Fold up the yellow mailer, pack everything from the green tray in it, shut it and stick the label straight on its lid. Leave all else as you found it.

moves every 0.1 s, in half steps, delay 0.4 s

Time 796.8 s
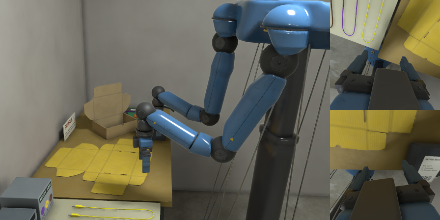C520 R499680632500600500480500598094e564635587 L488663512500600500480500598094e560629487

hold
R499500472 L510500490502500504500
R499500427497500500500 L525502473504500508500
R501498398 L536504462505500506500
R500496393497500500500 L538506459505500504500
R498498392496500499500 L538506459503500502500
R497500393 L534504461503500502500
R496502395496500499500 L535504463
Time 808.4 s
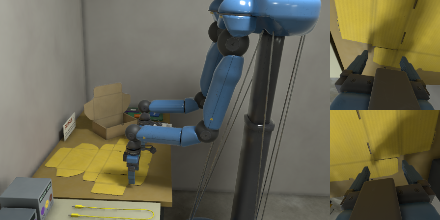C520 R481699623499600493508507599094e560627627 L475699546500600507508493599094e551627523

R504530498500502500500 L501530508
R502524494 L502522511
R500512487 L502512514
R499510482 L503510520
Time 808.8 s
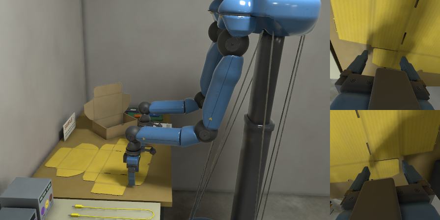C520 R481702623499600493508507599094e560627627 L475702547501600507508493599094e550627524

R499510482 L503508522
R498506483 L501504518
R499500484 L500500513
R499490484490500500500 L500490513511500498500
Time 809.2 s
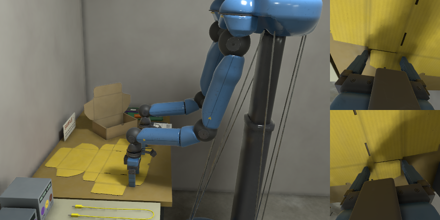C520 R482705622499600496509505600094e559627627 L475705549500600504509496600094e549626525

R498478483487500500500 L502478514514500498500
R497468480483498502500 L501468518518500499500
R500460477478498503500 L503460522521502498500
R497456470475500504500 L503454530524502498500
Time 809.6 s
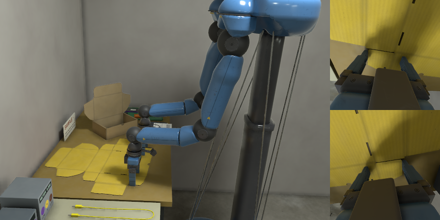C520 R482705621500600496509504599094e559627627 L475705550501600504509496600094e549627525

R497456463473500503500 L503454537525500496500
R505468464477498500500 L509468534521500498500
R516492475 L522490524516500499500
R530506483490498500500 L538506513
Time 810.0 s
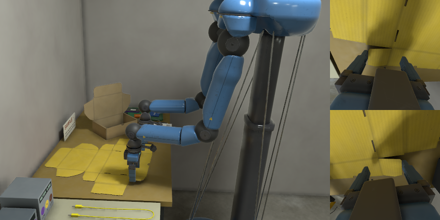C520 R481697620499599488509513599094e561628627 L475697551501599513509487599094e551627524

R542508484 L550510507508498496500
R549510484491498498500 L555510506508496496500
R548510486491496498500 L555510506
R544510485 L552510507
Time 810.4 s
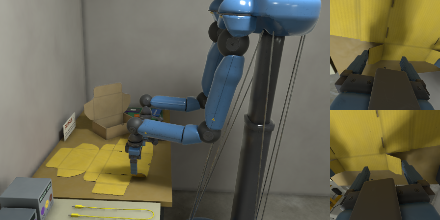C520 R483690616498598480508520598094e563628627 L477690555501598521509479597094e553627523

R538510486491498498500 L544510508508498496500
R528512499 L531512495
R518516523 L516514475
R508534536 L503532462507498498500
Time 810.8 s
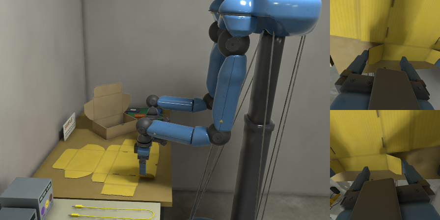C520 R492690615497598480506521598094e572628627 L488690554501598521507479598094e563628521

R503560537 L497562463
R502560517 L500562483
R499530484 L502530514
R497506473 L502488531507500500500
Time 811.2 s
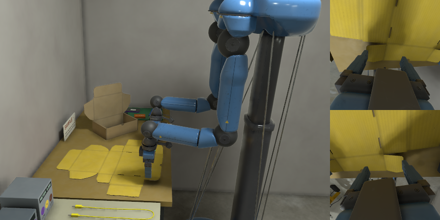C520 R496692619498597477505523597094e577628627 L493692550502597523506477597094e569628519

L503454530518500499500
L503436527524500498480
L501438533526500499500
L501454538518500499460
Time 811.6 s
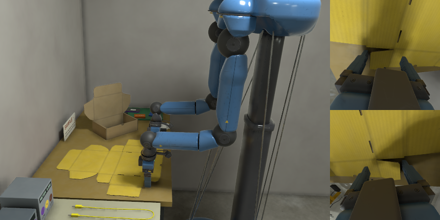C520 R496702620499597476506524597094e575628627 L493701549502597524505476597094e568628519

L503472540508500499500
L504492545503500500460
L503508550500500500460
L504528545500500500463
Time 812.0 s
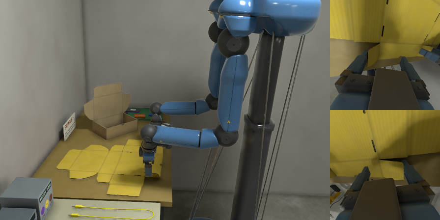C520 R496702619498597476506524597094e575628627 L493689556502592540505460591094e570628519

L503548537
R499484494493500500500 L503554527
R500454487483500500500 L502546514
R500436477476500502480 L501536506
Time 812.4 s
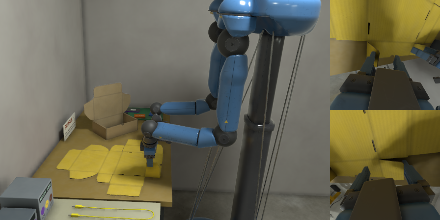C520 R496702619498597476506524597094e576628627 L493688566502591542505458591047e569628519

R498438466476500502500 L500526500
R497452460482500501460 L501516498
R495472459
R495494456498500499463
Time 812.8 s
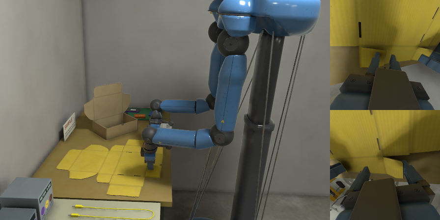C520 R496695617498595468506532594094e576628627 L494699571503591542505458591032e566628520

R494510451 L501510498
R495528454500500500489
R496548462
R497554473
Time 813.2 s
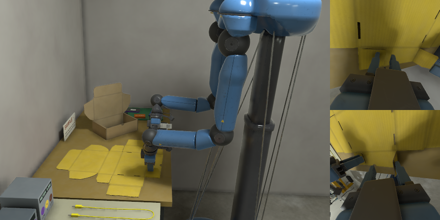C520 R496687608497591458505542591050e577628627 L494701571502591542505458591031e565628520

R498548486
R498536496
R500526500
R499516502
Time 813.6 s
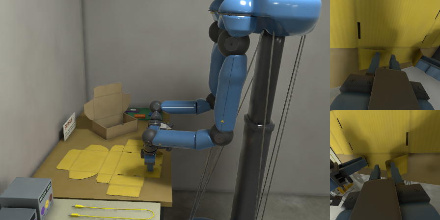C520 R496694599498591458505542591032e576628627 L494701571502591542505458591031e565628520

hold
hold
R500482507501500498515 L500484493498500499515
R500456513504500498539 L501458486496500499539
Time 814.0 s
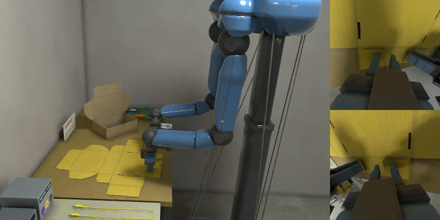C520 R495701597497591458505542591031e574628627 L494701571502591542505458591031e565628520

R500448520513500500500 L498448479487500500500
R503458530520500500540 L498456469479500502540
R503482550526500499540 L495482449474500501535
R494504565528500499538 L485504436472500501524
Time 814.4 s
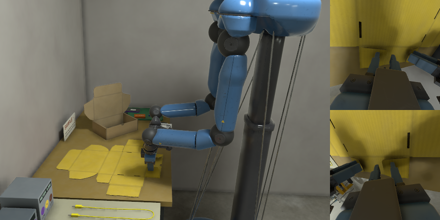C520 R495696599498591460506541591032e575628627 L494696570502591541505459591041e567628519

R463512563524498498500 L456512445476500502500
R433512550517498498500 L427512461484500501500
R416510542511500498500 L411510472488500499500
R411508536510502500500 L408508476490500500500
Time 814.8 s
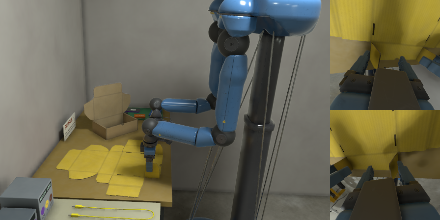C520 R496691607498597474506526596077e576628628 L493691561502597526505474596092e567628519

R413508530508500499500 L410508480492500501500
R414510526507500500500 L412510484492500501500
R414512521507500500500 L412512492493500502500
R412514517 L410514493496500502500
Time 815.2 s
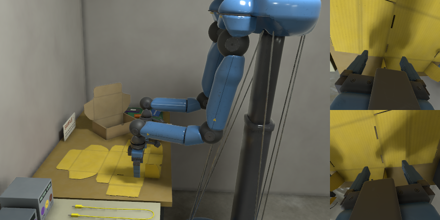C520 R481694618499599486506514599094e563628627 L477694553502599514505486599094e555628523

R412514514504500501500 L411514496497500500500
R418514514 L417514498497500500500
R448510509 L448510499
R485502504 L484502498499500502500
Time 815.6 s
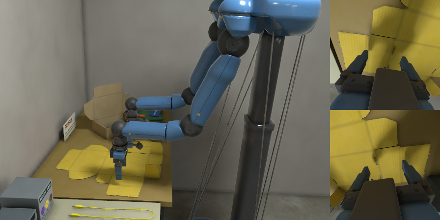C520 R461696623500600491506509599094e542623628 L457697549501600509505491599094e535623527

hold
hold
hold
hold
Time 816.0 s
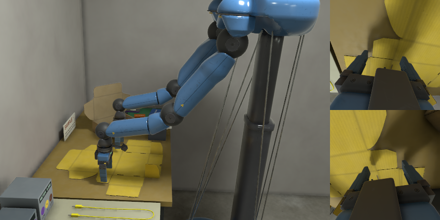C520 R446699626500600493506507600094e522613628 L442699549501600507506492600094e516613530

R497502500 L499504502
R499502502
L499500502
hold
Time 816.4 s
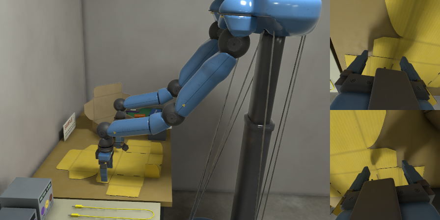C520 R447699625500600493506507600094e523613628 L443699549500600507506493600094e516613530

hold
R500500500
R498506499 L500506500
R498518496 L500518503
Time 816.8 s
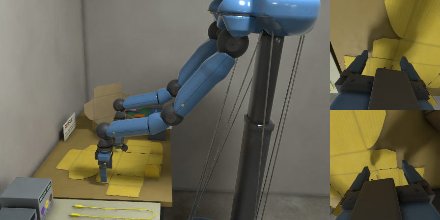C520 R447699626500600493506507600094e522613628 L442699549500600507506493600094e516613530

R499528494 L498528506
R499532494500502500500 L498530506498502499500
R498524493 L497522508
R500514487 L499512514
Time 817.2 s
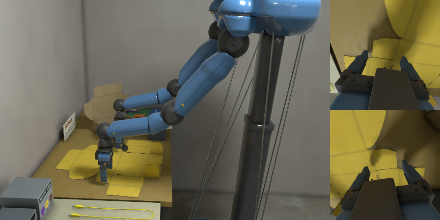C520 R447700626500600493506507600094e522613628 L442700549500600507506493600094e515612530

R499512482 L500512520
R498512479 L502510521
R496508482 L501506518
R499502484 L501500516
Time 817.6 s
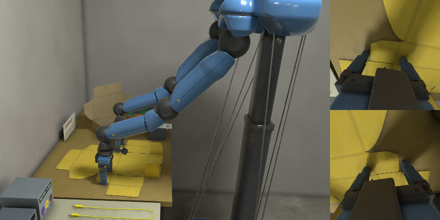C520 R447704625499600494507506600094e518609628 L442705550500600505506495600094e510608532

R499492484 L501492516510502500500
R499482484487498500500 L501482516513502500500
R499470482482498501500 L501468518516500499500
R502460477479500502500 L503458522521500498500
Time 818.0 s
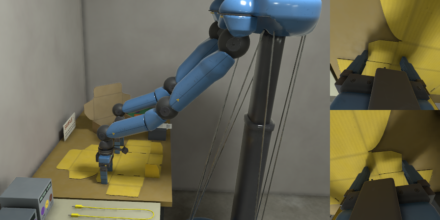C520 R447705623500600496507504600094e517609626 L442705552500600503506497600094e510607533

R500454470476500502500 L504454528526502499500
R500456463474498501500 L504454538526502499500
R500468473479498502500 L503468527521500498500
R502492511487500500500 L500490487
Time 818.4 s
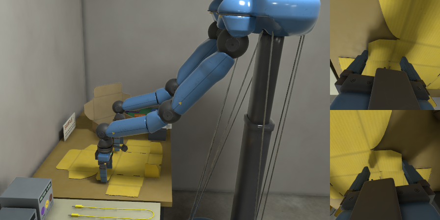C520 R446700623499600490507510599094e520612627 L442700552501600509506491599094e513611532

R502518541 L497518460506500499500
R502554541 L497556460
R503564520 L498564479
R500534487 L502534511
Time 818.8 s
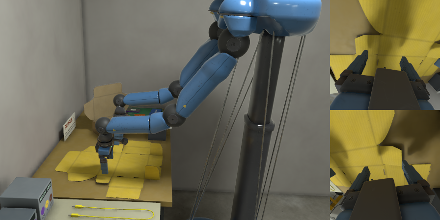C520 R446692618498597478506522597094e524614629 L442692556501597522506478597094e517614529

R497506473 L503492530506500499500
R502504481 L506462532518500499500
R500502493 L501438528526500499480
L502438531524500498500
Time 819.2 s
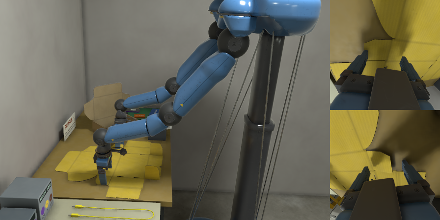C520 R447702625499597476506524597094e520611632 L442701550502597524506476597094e513611526

L501450538520500497460
L503470542
L502488544503500500460
L503506547
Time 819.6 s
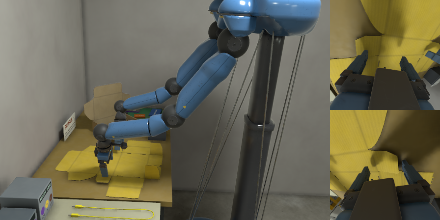C520 R446702622498597477507523597094e520611631 L442692557502593536506464593094e517614526

L504526545500500500487
L504546538
R499488494493500500500 L503554527
R498456486482500501500 L501548516
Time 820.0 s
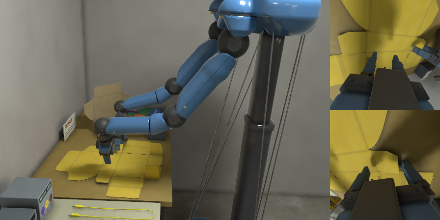C520 R446702622498597477506523597094e520611631 L443687568503591542506458591034e517614529

R498434479476500502480 L498536506
R501438468476500502500 L499524502
R500450460479500502460 L503514500
R498468459 L503506500
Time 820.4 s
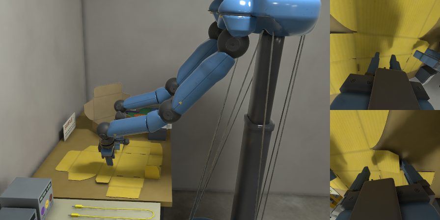C520 R446700621499596473507527596094e520611631 L444697574503591542505458591032e513610532

R495488456497498500460
R496508452500498500467
R497526453500500500480
R497544460
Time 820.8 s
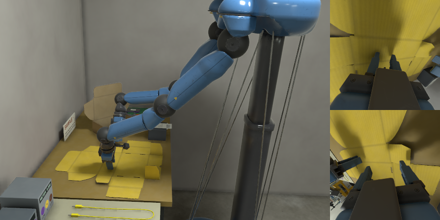C520 R446688614497591458506542591074e525615632 L444702574503591542506458591032e507606534

R497554473
R498548486
R499536494
R498526499
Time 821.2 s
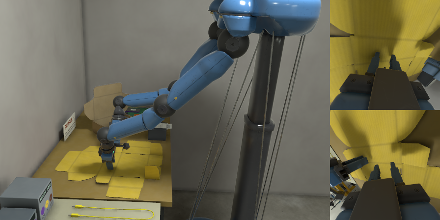C520 R445691604497591458506542591033e524614628 L444702574503591542506458591032e507605534

R500516500
hold
R500502500
hold
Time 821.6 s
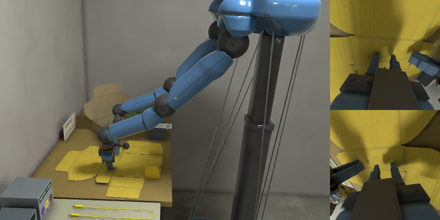C520 R445701600497591458506542591033e518610626 L444702574503591542506458591032e507606534

hold
R501478506501500498514 L499478494500500500514
R502452511503500500538 L498452489497500500538
R503446520510500500500 L499446482489500502500
R507454528518500499540 L500454473482500501540
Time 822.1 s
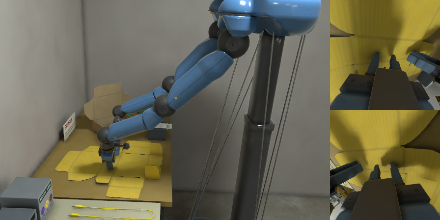C520 R445702600497591458506542591032e515608626 L444702574503591542506458591032e507605534

R508478546527500497540 L500478453476500502540
R511504566530500497530 L503502432470500503540
R537512565524500498500 L527512430474500501527
R567510555518500499500 L557512437483500500500
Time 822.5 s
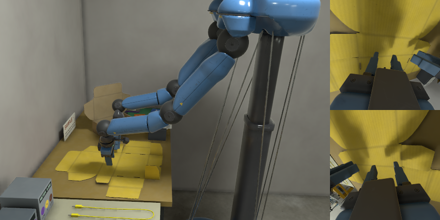C520 R445693604498593463506537593057e522613627 L443693571502593536506464593045e515612532

R579510554513500500500 L568510436487500500500
R576510559510500500500 L565510429489500502500
R563514569508500499500 L551514421492500501500
R548520580507500498500 L536518415493500500500
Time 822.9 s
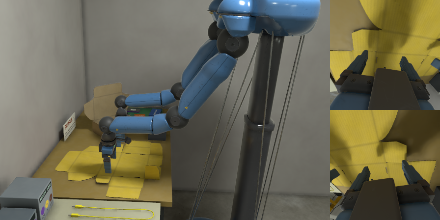C520 R451693617499598482506518598094e528616627 L447693557502598518506482598094e521616530

R540522584507500498500 L527520410493500500500
R538520583508500499500 L526520412493500500500
R527512555 L519514442
R513502520 L508504479
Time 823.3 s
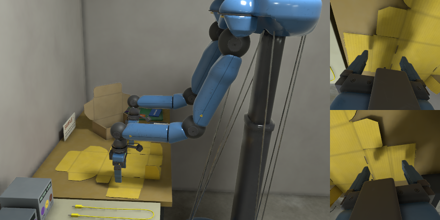C520 R466695631499599489506511599094e544624630 L461695541500599511506489599094e537623524

hold
hold
L499500502
hold
